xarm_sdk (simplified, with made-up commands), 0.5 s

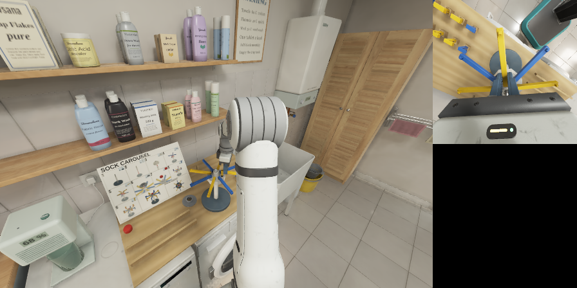R 533 -164 1137, 0 0 -100, -80 60 0, 11. Base. Camera 6 115 1658, 78 -34 -52, -40 -92 0
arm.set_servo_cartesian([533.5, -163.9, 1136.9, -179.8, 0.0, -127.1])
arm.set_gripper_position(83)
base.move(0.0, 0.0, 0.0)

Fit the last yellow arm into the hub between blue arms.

arm.set_servo_cartesian([533.9, -164.0, 1123.3, -179.8, 0.0, -127.0])
arm.set_gripper_position(0)
base.move(0.1, 0.0, 0.0)
